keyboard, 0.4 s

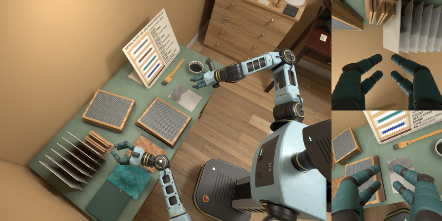R 188 802 581, -61 74 29, 68 28 68, 24, tips 18 -20 131, 19 20 131, -19 20 131, -19 -20 131. L -191 869 228, -94 17 29, -29 0 -96, 15, tips 18 16 131, 19 -16 131, -19 -16 131, -19 16 131. Base. Camera 1853, 3 89 45, 100 -4 0

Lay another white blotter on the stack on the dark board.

L> a19 f26 s17 x1
